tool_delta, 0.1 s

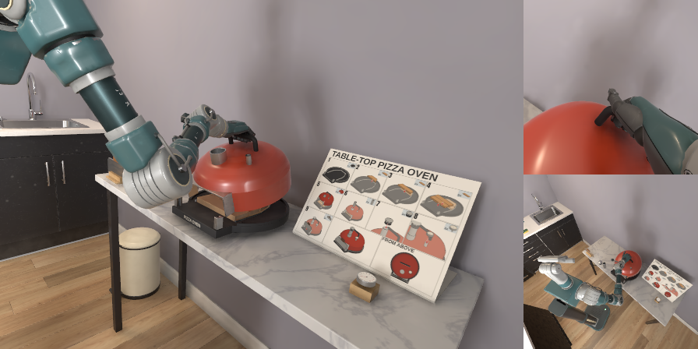R -61 189 1025, 31 81 50, 49 -58 65, 0, tips 56 99 78, 22 50 81, 5 53 82, -12 49 79, -29 47 76. Base. Camera 1284, 2 26 96, 100 -9 0

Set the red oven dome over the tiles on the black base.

R500500498501499499500i500501499m500500500r500500499l500501499 B500500500
